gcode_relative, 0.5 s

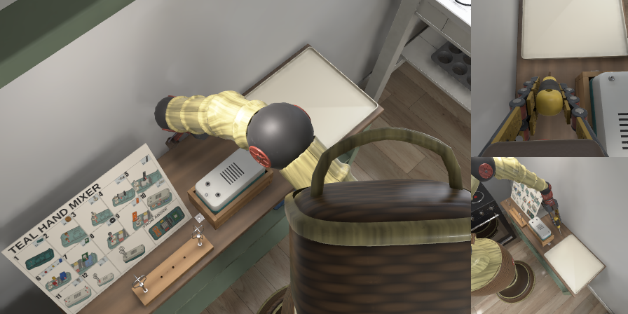R 617 172 145, 19 -43 -88, -92 -39 -1, 30. Base. Camera -38 339 1439, 39 -13 -91, -33 -94 -1

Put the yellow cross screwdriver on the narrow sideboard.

G91 G1 X-6.2 Y14.4 Z-14.0 A6.5 B2.6 C0.2 S26.4
